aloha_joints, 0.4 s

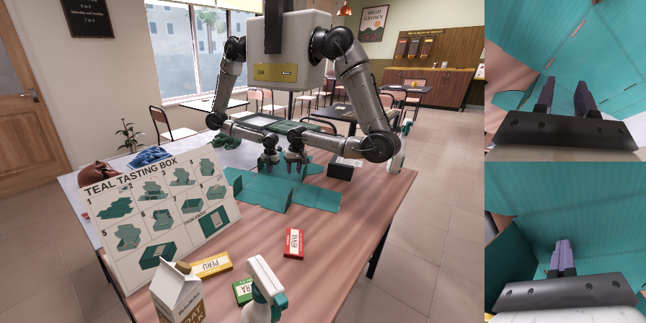R joints 8 25 -107 107 -1 -81 95, -4 -62 18, 1 1 -100, -19 98 0, 0. L joints 14 38 -101 128 7 -87 -41, 64 113 106, 0 -2 -100, 66 -75 2, 34. Torso joints 644. Base. Camera 940 521 613, -69 -57 -44, -63 78 -3
[0.238, 0.658, -1.760, 2.235, 0.116, -1.526, -0.707, 0.37, 0.137, 0.443, -1.873, 1.869, -0.012, -1.405, 1.651, 0.00, 0.644, 0.000, 0.000, 0.000]

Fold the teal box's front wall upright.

[0.276, 0.679, -1.470, 2.131, 0.334, -1.480, -0.454, 0.70, 0.199, 0.361, -1.870, 1.876, -0.171, -1.497, 1.671, 0.00, 0.644, 0.000, 0.000, 0.000]
